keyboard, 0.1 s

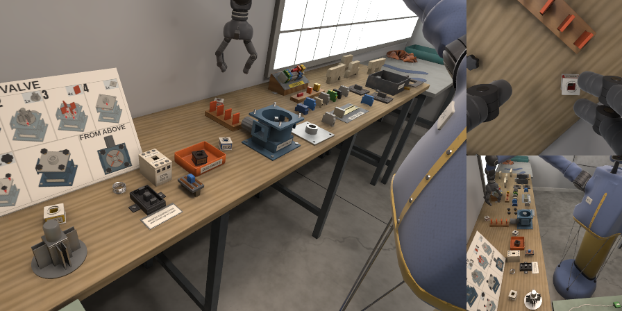R 44 367 1221, 1 100 3, -99 1 14, 64, tips 0 -44 176, 15 43 178, -15 42 178. Base. Camera 1424, 5 54 84, 99 -10 0

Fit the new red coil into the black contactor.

> a10 f14 w14
